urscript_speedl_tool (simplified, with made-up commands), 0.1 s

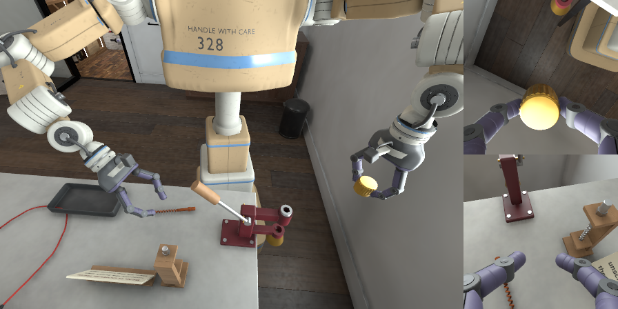R -173 461 287, 67 70 -24, -34 0 -94, 32, tips 0 -24 146, 0 24 146. L 329 374 295, 0 100 0, -45 0 89, 31, tips 0 23 145, 0 -24 146. Base. Camera 619, 3 70 71, 100 -4 0

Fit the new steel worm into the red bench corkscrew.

right: speedl(in_tool([0.100, 0.137, 0.051, -0.37, 0.57, 0.25]), a=5)
right: rq_move(191)
right: set_thumb([0.000, 0.000, 0.000])
right: set_index([0.000, 0.000, 0.000])
left: speedl(in_tool([0.000, 0.000, 0.000, 0.00, 0.00, 0.00]), a=5)
left: rq_move(223)
left: set_thumb([0.000, 0.000, 0.000])
left: set_index([0.000, 0.000, 0.000])
set_base([0.000, 0.000, 0.00])
